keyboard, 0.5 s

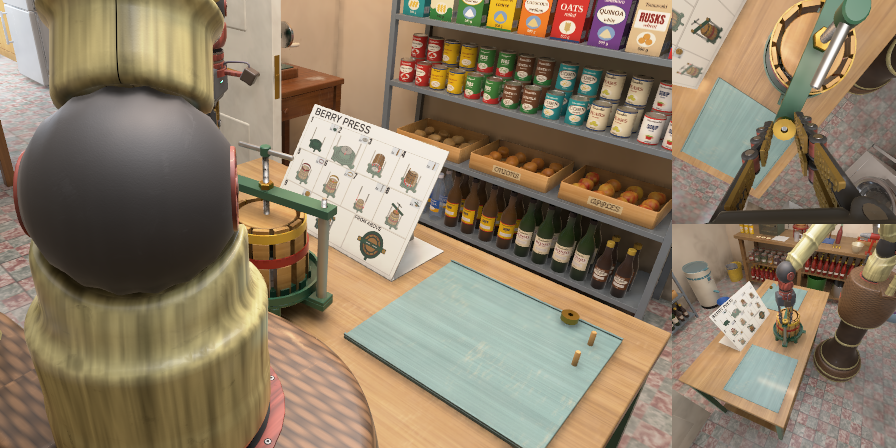R -220 410 987, 0 100 0, -10 0 -99, 31. Base. Camera 678, 2 48 88, 100 -4 0

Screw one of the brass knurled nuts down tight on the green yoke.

> e59 x9
